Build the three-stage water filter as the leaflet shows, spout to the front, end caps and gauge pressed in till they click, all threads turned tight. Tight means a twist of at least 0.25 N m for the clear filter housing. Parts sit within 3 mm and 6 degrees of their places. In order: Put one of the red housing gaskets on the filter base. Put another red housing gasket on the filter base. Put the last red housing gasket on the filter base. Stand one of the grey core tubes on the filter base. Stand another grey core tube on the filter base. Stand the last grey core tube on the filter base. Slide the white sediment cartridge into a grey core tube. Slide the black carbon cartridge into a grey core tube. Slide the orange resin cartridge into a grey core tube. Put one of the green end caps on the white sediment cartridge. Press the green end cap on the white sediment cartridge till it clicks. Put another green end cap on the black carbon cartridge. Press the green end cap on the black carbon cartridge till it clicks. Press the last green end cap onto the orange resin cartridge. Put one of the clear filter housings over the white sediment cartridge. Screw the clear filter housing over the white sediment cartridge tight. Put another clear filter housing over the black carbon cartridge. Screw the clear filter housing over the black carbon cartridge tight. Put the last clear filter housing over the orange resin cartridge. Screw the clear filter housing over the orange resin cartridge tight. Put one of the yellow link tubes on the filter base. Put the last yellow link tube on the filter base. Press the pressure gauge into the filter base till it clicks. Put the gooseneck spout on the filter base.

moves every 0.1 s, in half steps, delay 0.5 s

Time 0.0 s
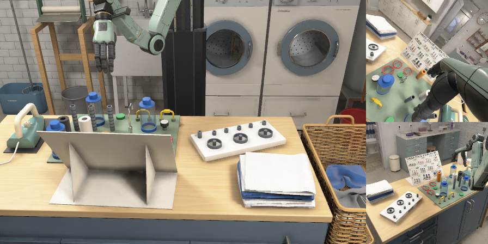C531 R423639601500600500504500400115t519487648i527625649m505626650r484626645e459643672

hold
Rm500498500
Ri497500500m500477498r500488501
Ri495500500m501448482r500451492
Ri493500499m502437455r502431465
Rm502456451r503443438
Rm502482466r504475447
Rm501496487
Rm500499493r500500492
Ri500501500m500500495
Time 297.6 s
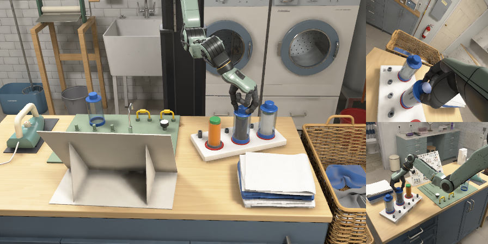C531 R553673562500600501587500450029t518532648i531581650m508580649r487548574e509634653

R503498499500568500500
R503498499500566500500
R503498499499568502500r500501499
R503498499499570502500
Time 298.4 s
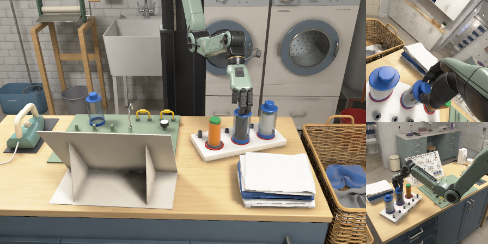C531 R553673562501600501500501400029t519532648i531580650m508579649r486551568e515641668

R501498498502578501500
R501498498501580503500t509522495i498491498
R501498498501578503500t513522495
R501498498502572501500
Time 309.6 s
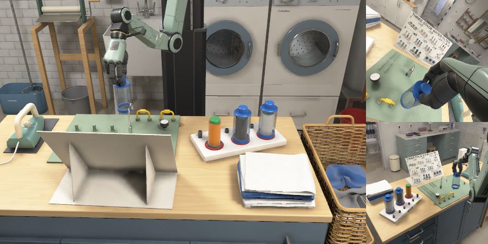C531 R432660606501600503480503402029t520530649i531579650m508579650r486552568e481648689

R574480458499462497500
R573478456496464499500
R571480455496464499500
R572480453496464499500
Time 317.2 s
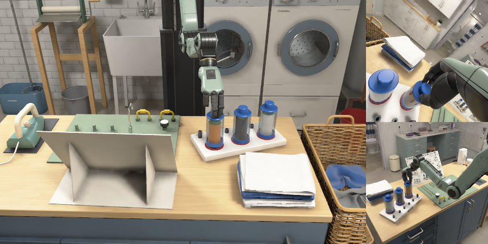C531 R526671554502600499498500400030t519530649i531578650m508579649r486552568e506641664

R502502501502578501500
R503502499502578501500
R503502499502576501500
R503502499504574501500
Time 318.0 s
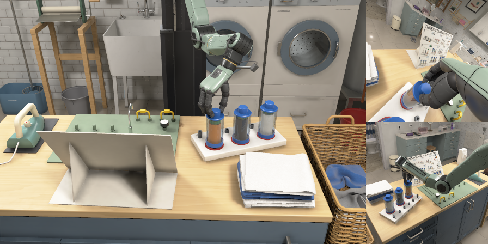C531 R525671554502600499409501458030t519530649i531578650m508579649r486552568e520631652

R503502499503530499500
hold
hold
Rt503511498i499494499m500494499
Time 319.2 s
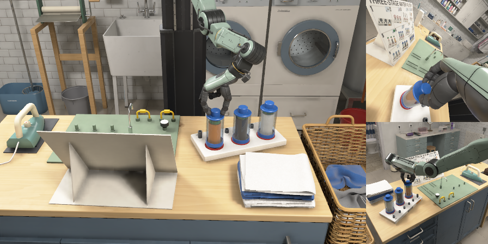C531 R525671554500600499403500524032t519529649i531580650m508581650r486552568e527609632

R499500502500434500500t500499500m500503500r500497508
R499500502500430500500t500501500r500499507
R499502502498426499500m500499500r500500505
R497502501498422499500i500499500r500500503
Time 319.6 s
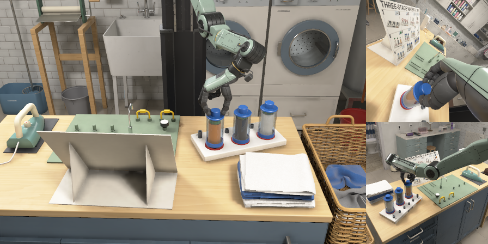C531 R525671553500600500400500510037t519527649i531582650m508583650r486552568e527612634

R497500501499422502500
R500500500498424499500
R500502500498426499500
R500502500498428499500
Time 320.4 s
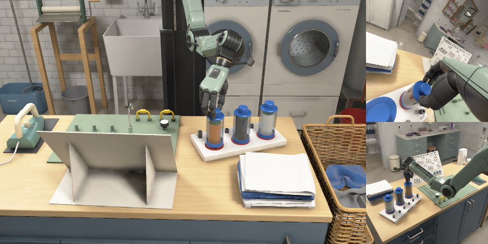C531 R526671554500600500446500416042t519525649i531586650m508586650r487549579e515637659

R500502500501432498500
R498500499501432498500
R498500499501432498500
R499500497501430496500
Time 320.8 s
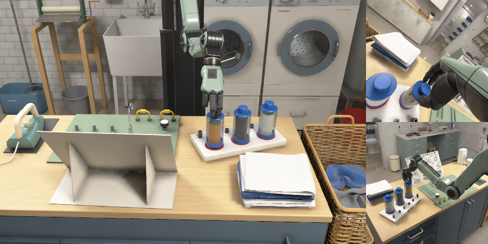C531 R525671554499600500497500400042t519525649i531586650m508586650r487549579e508640664

R500502500503428497500
R500500500503428499500
R500500500503426499500
R500498500503424499500
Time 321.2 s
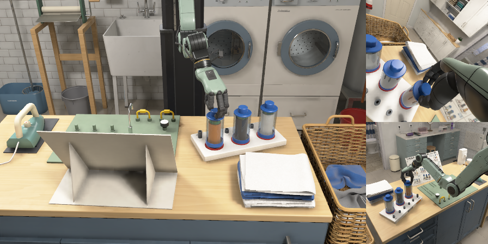C531 R525671554499600499547500412042t519525649i531586650m508586650r487549579e503639661

R500498500503426499500
R501498498503432499500
R500498500503438499500
R500498500501458498500
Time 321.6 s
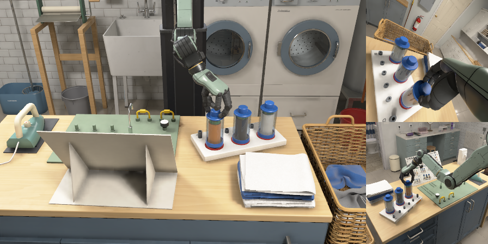C531 R525671554499600499586500450042t519525649i531586650m508586650r487549579e498633651

R500498500500482500500
hold
hold
R499500502502502501500t500501500i500498500m500499500
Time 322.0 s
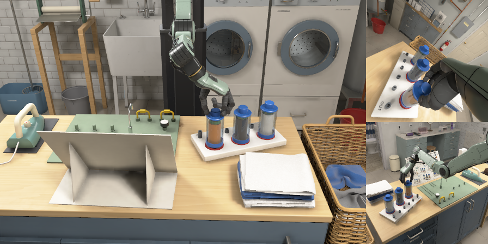C531 R525671553500600500600500502042t519525649i531586650m508586650r487549579e497620636

R500500500500504500500t500505500i500495500m500496500
R501500498500504500500t500505500i500494500m500495500
R500500500500504500500t500505500i500494500m500495500
R500498500500504500500t500505500i500498500m500495500
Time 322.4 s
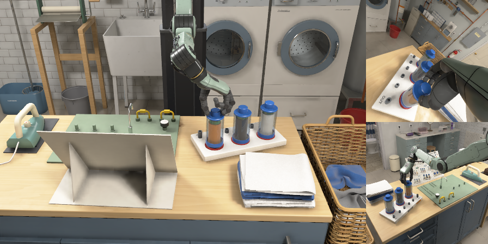C531 R525671554500600500599500515042t519525649i531586650m508586650r487549579e497613630

R500500500500508500500t500500499m500498500
R500500500500528500500t501506499i499495499m500498499
R499500502500550500500t501511497i499493498m500496498r500500496
R499500502500566500500t502512498i499493498
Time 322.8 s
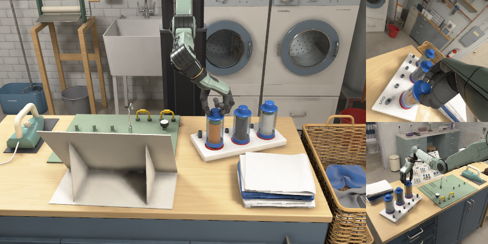C531 R525671553500600500599500513034t519529649i531582650m508582650r487549579e497614630

R499500502498576499500t502512497i499492498m499496498
R500500500498578499500t503513497m499495498r500500497
R500500500500576500500t503514497i499491498r500500497
R502500501500574500500r500500497
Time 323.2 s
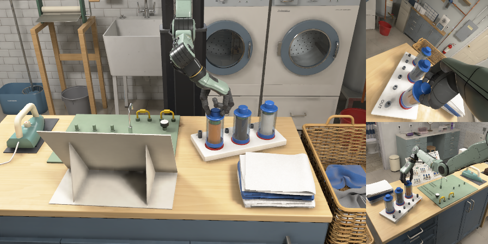C531 R526671553500600500600500497032t519530649i531581651m508580650r487549579e497617633

R502500501498572499500i498491498r500501497
R502498501497570501500
R502498501499568502500r500501497
R503500499499568502500
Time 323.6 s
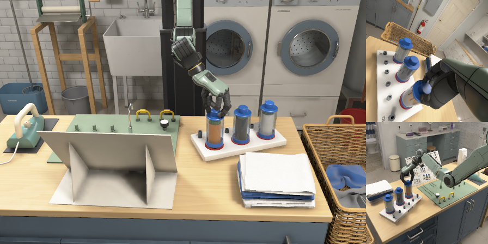C531 R525671554500600501583500444030t518531648i531580650m508580649r487549574e498631648

R501500498499568502500t504514497r500501498
R500500500499568502500
R503500499499568502500
R503500499499568502500t503514497r500501499
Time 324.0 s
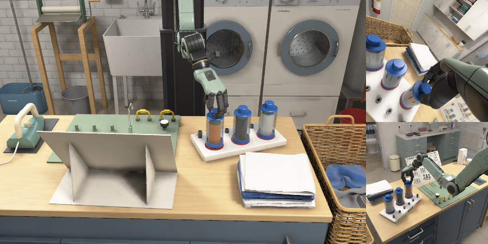C531 R525671554500600500542500409030t518531648i531580650m508580649r487550571e502639660

R503500499499570502500
R503500499502572501500
R501500496502574501500
R501500496501576503500
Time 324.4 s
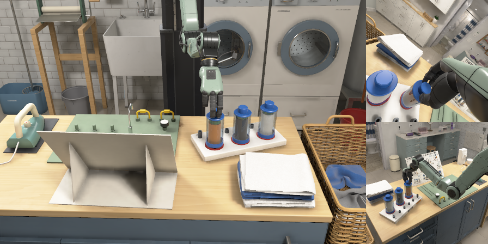C531 R525671554501600500491500400030t519531649i531580650m508579649r486551568e507641664

R501500498501578503500
R501500498501578503500
R501500496502576501500
R501500496502572501500
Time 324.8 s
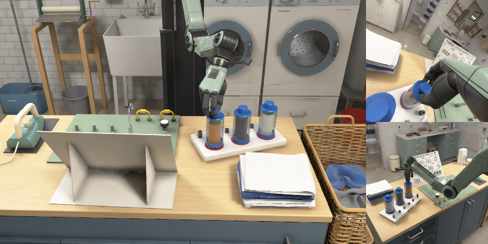C531 R525671554501600500441501419030t519531649i531580650m508579649r486552567e513638661

R501500498502566501500
R499500497504558501500
R499500496504554501500
R499500497502540501500
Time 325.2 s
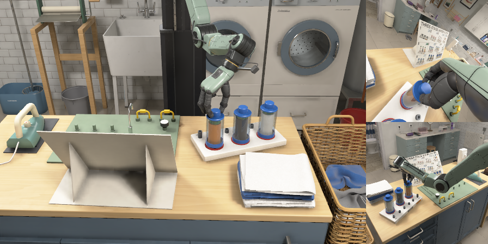C531 R525671554501600499406500466030t518531649i531580650m507579649r486552567e521629650

R499498497501518498500
hold
hold
R499500497502498501500t504511498i499493498m500497499
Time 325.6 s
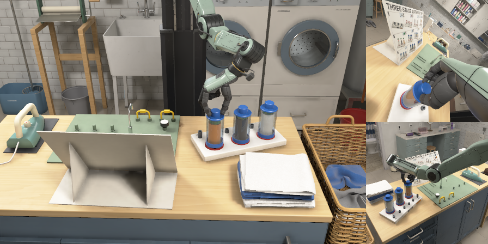C531 R526671554500600499401500513030t517531648i531580650m507579649r486552567e526615637

R499500497502496501500t501504500i500498500m500499500
Rt500499500i500501500m500501500
R499500497500496500500
Ri500501500m500501500
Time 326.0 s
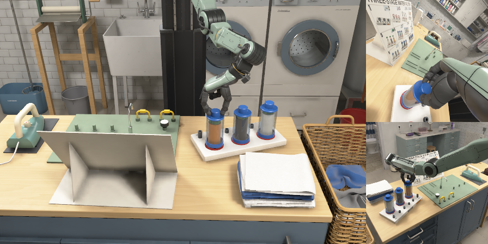C531 R526671554500600499403500526030t517531648i531580650m507579649r486552567e527608631

R500500500502492501500t501500500i500501500m500501500
R500500500502472501500t501498500i500503500m500503500
R500500500500454500500t501495500i500506500m500506500r500499503
R501500503500444500500t502496500m501505500r500499506
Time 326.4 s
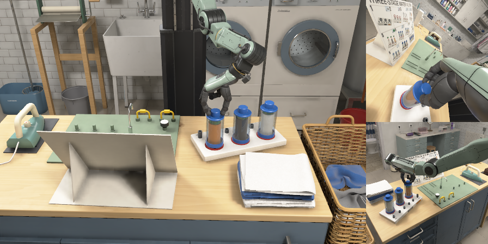C531 R525671554500600499403500525033t517529649i531581651m507580649r486552567e527608631

R501500503500436500500t502499500r500499506
R499500502500430500500m501500500r500499507
R499502502500426500500i500500499r500499506
R497502501500424500500r500498505
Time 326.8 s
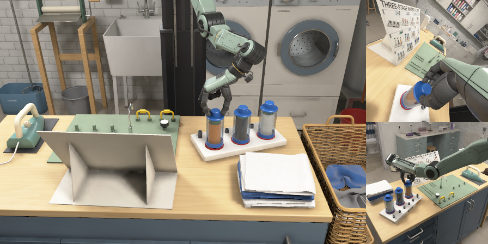C531 R525671553500600500400500510037t517527649i531583650m507583649r486552567e527612634

R497502501498422499500
R500500500498422499500
R500500500498426499500
R500500500499428497500
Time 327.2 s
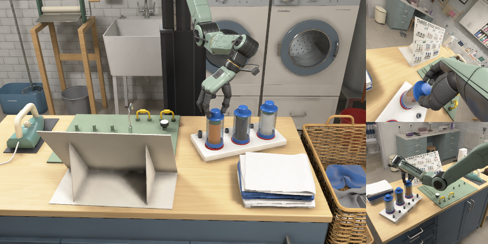C531 R526671553500600500408500461043t519525649i531587650m508587649r487550576e523626647

R500502500501428498500
R500502500500430500500
R498500499499432497500
R498502499501432498500
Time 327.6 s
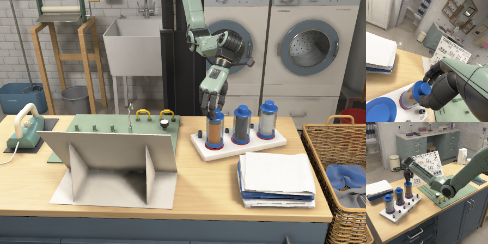C531 R525671554499600500446500416043t519525649i531587650m509587649r487548580e515637659

R500502500501432498500
R501500498501432498500
R498500499501432498500
R498500499501430496500
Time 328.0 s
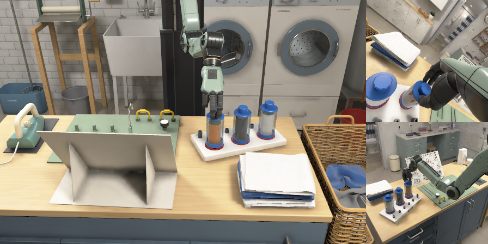C531 R525671554499600500497500400043t519525649i531587650m509587649r487548580e508640664

R500502500503428497500
R501500498503424499500
R501500498503422499500
R500498500503424499500
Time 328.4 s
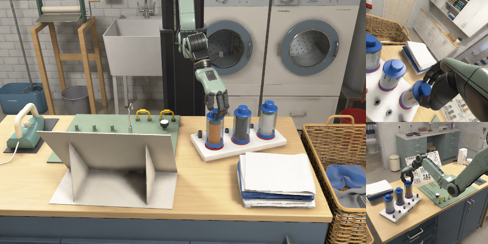C531 R525671554499600499547500412043t519525649i531587650m509587649r487548580e503639661

R500498500503428499500
R500498500503434499500
R499498502503442499500
R502498501501466498500
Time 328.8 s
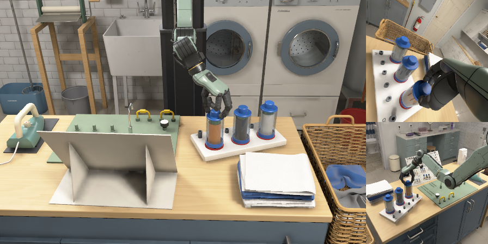C531 R525672554499600499587500451043t519525649i531587650m509587649r487548580e498633650

R502498501
hold
hold
hold
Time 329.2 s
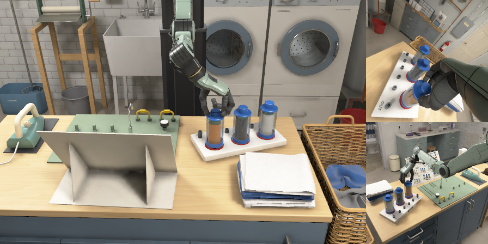C531 R525672554500600500600500502043t519525649i531587650m509587649r487548580e497619635

hold
R498502499
hold
hold
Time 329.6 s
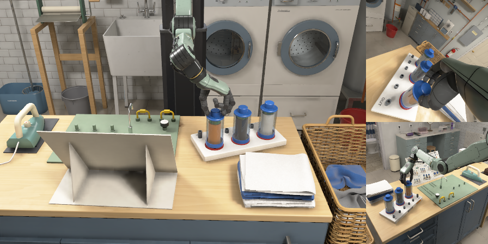C531 R526671554501600500599499511043t519525649i531587650m509587649r487548580e497614631

Ri500501500
Rt500504500i500497500m500497500
R501500498499502502500t500505500i500496500m500496500
R500500500499504502500t500505500m500496500
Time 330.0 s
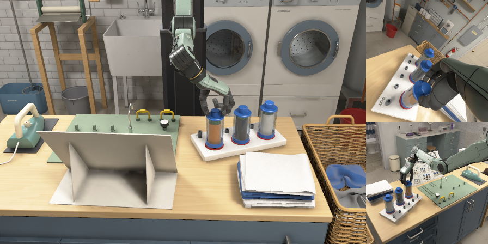C531 R525672554501600500599499511043t519525649i531587650m509587649r487548580e497614631

R500500500500504500500t500504500i500496500m500496500
R500500500500504500500t500499500i500496500m500496500
R500500500500508500500i500499500m500501500
R500500500500530500500t501506499m500499500r500500499
R498500499500554500500t501512498i499497499m499496499r500500497
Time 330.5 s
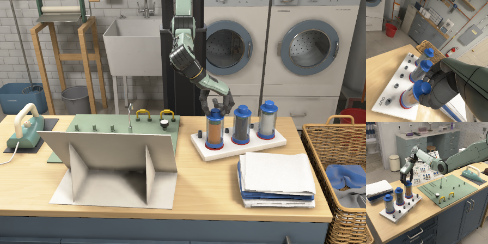C531 R525671553500600500599500510036t519529649i531584650m508583649r487548580e497615631

R499500502500566500500t501515497i499494499m499494498r500500496
R501500503500574500500t502513497r500500496
R502500501498578499500t502513497i499492499m500493498r500500497
R502500501498576499500t503513497r500500497
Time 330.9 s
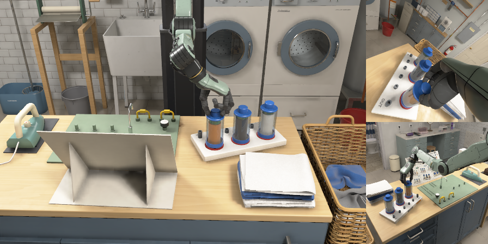C531 R525672553500600500600500503034t519529649i531582650m509582650r487548580e497616632

R502500501498572499500i499493498r500501497
R502500501500570500500r500501497
R503500499499570502500t503514497r500501497
R503500499499568502500
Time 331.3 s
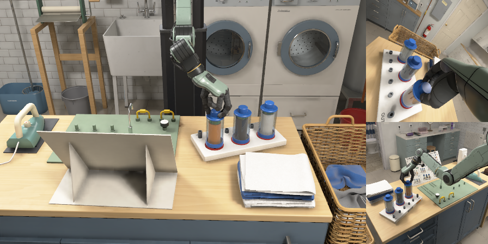C531 R525672554500600501588501453030t518532648i531582650m508581649r487548575e497629645

R503500499497568501500r500501497
R503500499497568501500
R503500499499568502500
R503500497500568500500r500502499
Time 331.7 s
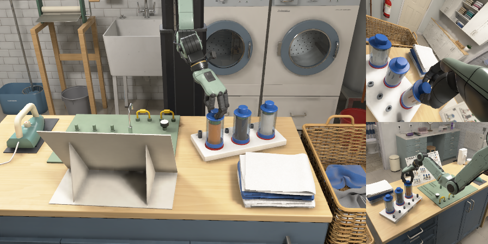C531 R525672554501600501550500413030t518532649i531581650m508580650r487549571e501638658

R501500496500570500500
R501500496499570502500
R501500496501570503500
R501500496501574503500
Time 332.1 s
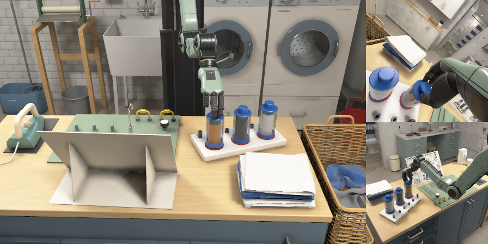C531 R525672554501600500500500400030t518532649i531581650m508580650r487550568e506641665

R501500496501578503500
R501500496501578503500
R499500496501576503500
R499500496502574501500t505515497m500495498
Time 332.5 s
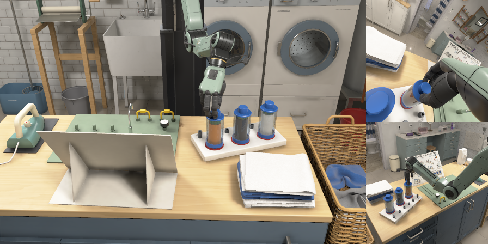C531 R525672554501600500450500414030t518532649i531581649m508580649r487552567e512639663

R499500496502572501500
R499500496502564501500
R498500495502556501500
R498500495502552501500
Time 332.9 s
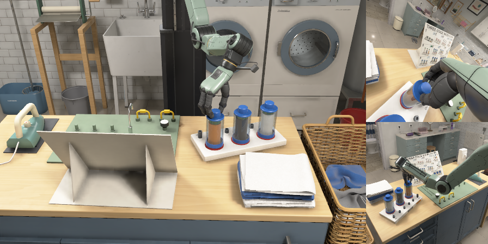C531 R525672554501600500410500456029t517532649i531581649m508580649r487552567e520632653

R497500497502536501500
hold
hold
Rt506513497i499495499
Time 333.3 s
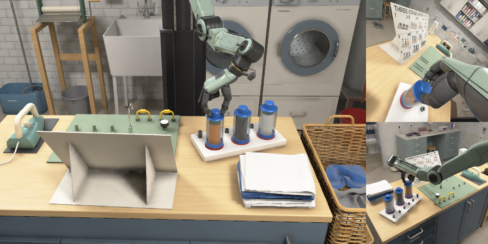C531 R526672554500600499400500505029t517532649i531581649m508580649r487552567e526618639

R497500497500498500500t503506499i499498499m500498499
R497500497500496500500t499500500i500501500m500501500
hold
R497500497502496501500t500499500m500501500
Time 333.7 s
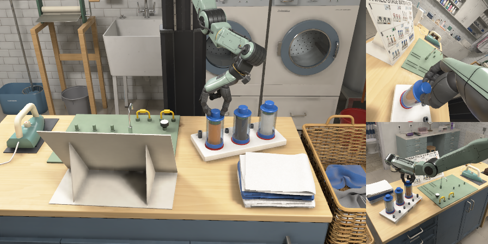C531 R526672554500600500403500526029t517532649i531581649m508580649r487552567e527608631

R498500499502492501500i500501500m500501500
R500500500500474500500t501499500i500502500m500502500
R499500502500456500500t502496500i500505500m500504500r500499502
R499500502499446502500t503496499m500504500r500498506
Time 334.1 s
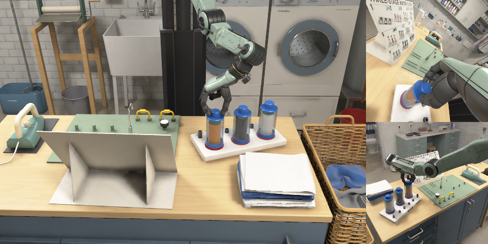C531 R526672554500600499403500524032t516530649i531582649m508581649r487552567e527609632

R499500502499438502500i500502500r500499506
R499500502500432500500t501500500r500499507
R500502500500428500500r500499506
R500502500500426500500r500498505
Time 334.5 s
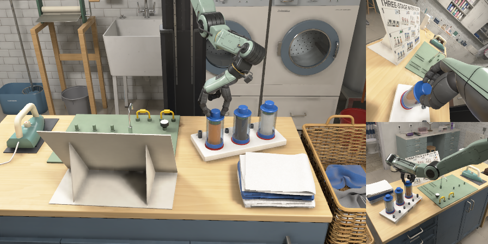C531 R525672553500600500401500510036t517528649i531583649m508583649r487552567e527612634

R499500502498422499500r500499503
R499500502498424499500
R500500500498426499500
R500500500498428499500
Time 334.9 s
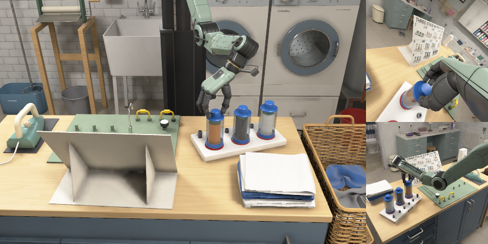C531 R525672553500600500407500463042t519525648i531586649m508586650r487550575e523626647

R500502500501430498500
R500502500501432498500
R499500497499434497500
R498500499499434497500
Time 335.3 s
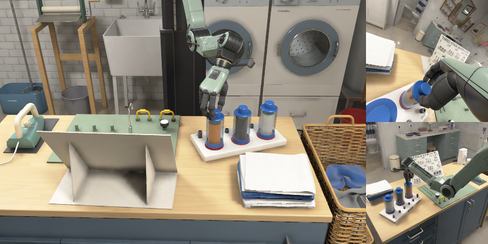C531 R525672554500600500443500418042t519525649i531586649m508586650r487549579e515637659

R500502500501434498500
R500502500501434498500
R500502500501434498500
R501500498501432498500
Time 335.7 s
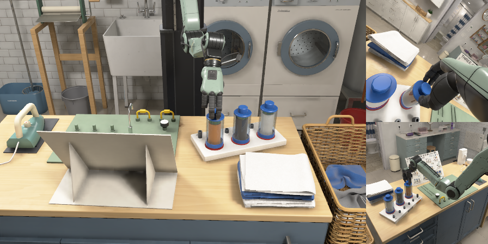C531 R525672554499600500493500400042t519526649i531586649m508586650r487549579e508641664

R501500498503430499500
R498500499503428499500
R498500499503426499500
R500498500503424499500
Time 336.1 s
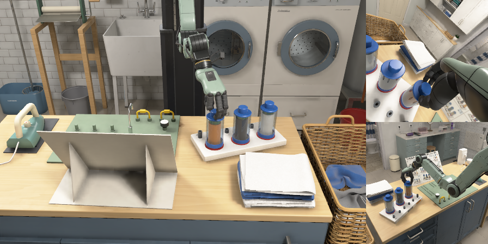C531 R525672554499600499542500409042t519526649i531586649m508586650r487549579e503640662

R500498500503424499500
R500500500503430499500
R500498500503434499500
R502498501503450499500
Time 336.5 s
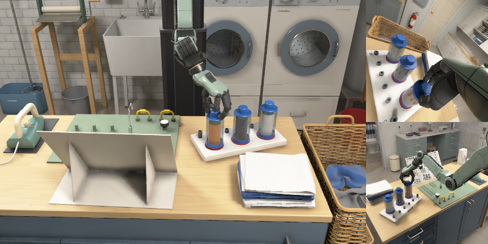C531 R525672554499600499583500444042t519526649i531586649m508586650r487549579e499634652

R502498501
R500498500500496500500
R499498502
hold
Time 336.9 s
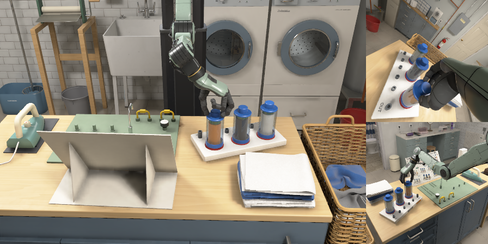C531 R525672553500600499600500496042t519526649i531586649m508586650r487549579e497622637

hold
R501502498500502500500t500503500i500498500m500497500
R500502500500504500500t500505500i500496500m500496500
Rm500496500
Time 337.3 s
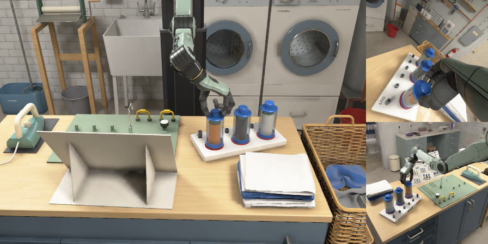C531 R525672553500600500599500512042t519526649i531586649m508586650r487549579e497614631

R500498500500504500500t500504500i500497500m500496500
Rt500499500i500497500m500496500
R500500500500508500500i500500501m501500500
R500500500500530500500t501506499i499500500m500499499
